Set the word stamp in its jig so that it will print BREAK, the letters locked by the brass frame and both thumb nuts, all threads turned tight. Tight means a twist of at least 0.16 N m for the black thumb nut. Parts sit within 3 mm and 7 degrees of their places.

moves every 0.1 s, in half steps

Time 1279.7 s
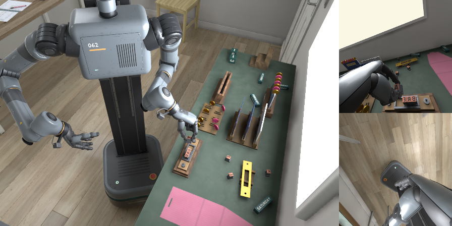C548 R419719410588540527456589512096t517487622i529606623m506607625r482607621e328667459 L522712412511594469401512502003t517468623i525441625m506455563r486458556e500691514

L492498492500504500500
L484496483500506500500
L481500478500508500500e515510478
L481502480500508500500e520508481
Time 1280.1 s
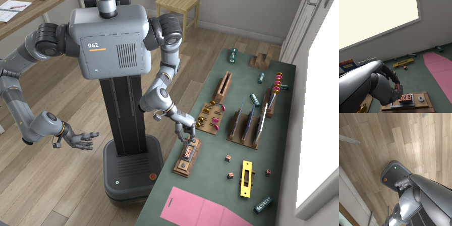C548 R419719410588540527456589511096t517487622i529606623m506607625r482607621e328667459 L519712408510594469401513507003t517468623i525441625m506455563r486458556e501693511

L489502488
hold
hold
hold
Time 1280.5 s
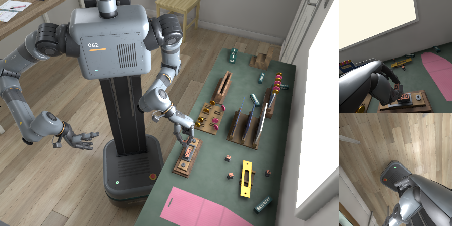C548 R419719410588540527456589511096t517487622i529606623m506607625r482607621e328667459 L518712408510594468401513508003t517468623i525441625m506455563r486458556e503693510

B500500505
B500500520
B500500538
B500500551
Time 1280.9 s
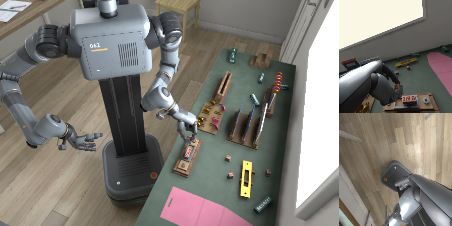C548 R424719408585540534455589508096t517487622i529606623m506607625r482607621e330667453 L523712414512594469401513500003t517468623i525441625m506455563r486458556e501693513

R504500499 L504500501 B500500551
L502500502 B500500540
B500500521
R496500501 L498500498
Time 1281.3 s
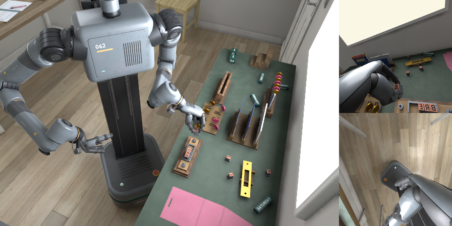C548 R433719407581540543454589503096t517487622i529606623m506607625r482607621e335667440 L531712423515594470401512490003t517468623i525441625m506455563r486458556e497693521

hold
L498500498
hold
hold
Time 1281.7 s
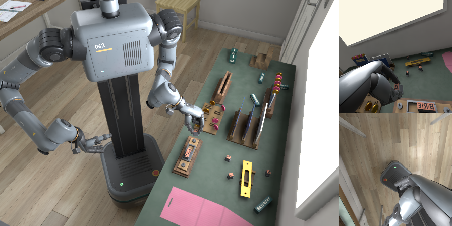C548 R432719407582540542455589504096t517487622i529606623m506607625r482607621e334667440 L530712422515594470401512490003t517468623i525441625m506455563r486458556e497693520

hold
L500500502
L507498511500498500500
L513496520500494502500
L516500525500492500500
